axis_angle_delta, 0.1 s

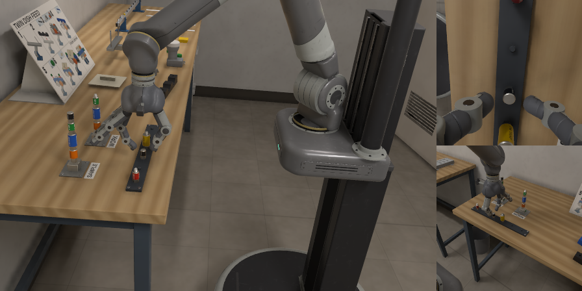R 542 115 937, 0 0 -100, 100 3 0, 34, tips 0 -30 176, 30 124 157, 0 27 178, -30 124 157. Base. Camera 367 1215 1541, -2 -88 -48, -100 -1 8

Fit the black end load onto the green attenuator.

position: 0.0 0.0 -1.2; rotation: 0.19 -0.56 -0.81 0.1; gripper: 2.9; thumb: 0.0 0.4 0.0; index: 0.0 0.0 0.0; middle: 0.0 -0.4 0.0; ring: 0.0 0.0 0.0
base: 0.0 0.0 0.0
